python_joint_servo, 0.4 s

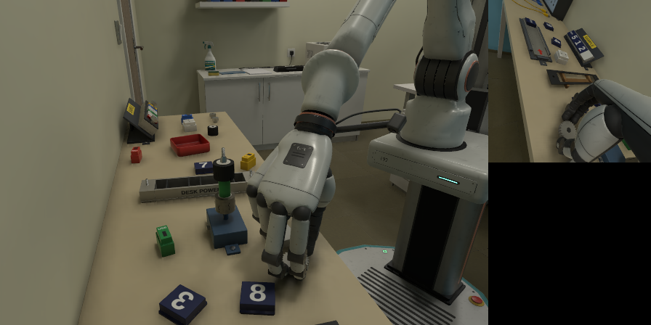R joints -2 22 115 49 15 -70, 657 76 21, 0 0 -100, 95 32 0, 38, tips 22 36 176, 34 92 178, 8 98 178, -14 61 80, -31 60 72. Torso joints 469. Camera 982 350 366, -57 -72 -40, -78 62 -1
arm.servo_j([-0.026, 0.378, 2.005, 0.862, 0.260, -1.225])
arm.gripper.move(0.038)
arm.move_thumb(0.022, 0.036, 0.176)
arm.move_index(0.034, 0.092, 0.178)
arm.move_middle(0.008, 0.098, 0.178)
arm.move_ring(-0.014, 0.061, 0.080)
arm.move_little(-0.031, 0.060, 0.072)
torso.move(0.469)

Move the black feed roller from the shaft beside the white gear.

arm.servo_j([-0.024, 0.298, 1.993, 0.627, 0.329, -1.017])
arm.gripper.move(0.053)
arm.move_thumb(0.022, 0.030, 0.176)
arm.move_index(0.034, 0.103, 0.178)
arm.move_middle(0.008, 0.103, 0.178)
arm.move_ring(-0.014, 0.059, 0.085)
arm.move_little(-0.031, 0.056, 0.080)
